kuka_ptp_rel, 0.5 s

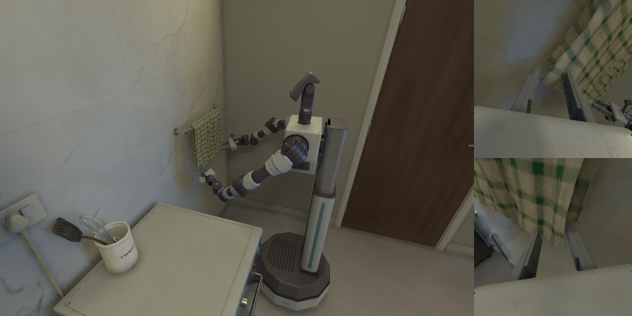R joints 63 50 -113 52 36 21 -105, 722 -378 862, 85 48 -22, 53 -77 36, 44. L joints 46 3 -96 32 57 8 -78, 729 -14 874, 84 -47 27, -54 -72 42, 42. Torso joints 700. Camera 15 1168 1683, 30 -83 -48, -94 -33 -1

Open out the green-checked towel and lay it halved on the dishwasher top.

R: PTP_REL {A1 0.06, A2 0.00, A3 0.04, A4 0.00, A5 -0.12, A6 0.07, A7 0.13}
R: GRIP(2.7)
L: PTP_REL {A1 0.06, A2 0.05, A3 -0.03, A4 0.06, A5 -0.16, A6 -0.07, A7 -0.01}
L: GRIP(32.1)
